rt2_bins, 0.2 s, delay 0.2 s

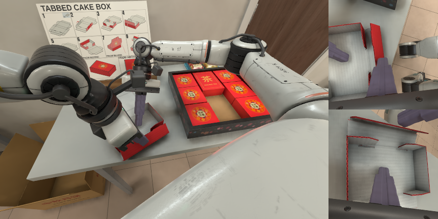R 427 -104 18, -41 40 -82, 12 91 39, 0. L 320 -80 66, -3 -31 -95, -100 -7 5, 0. Base. Head -32 48. Camera 136 -41 402, 57 -35 -74, -53 -85 0

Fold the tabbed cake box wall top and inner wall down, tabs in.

0 128 128 128 128 128 128 255 130 128 129 125 120 128 193 128 128 128 128 128
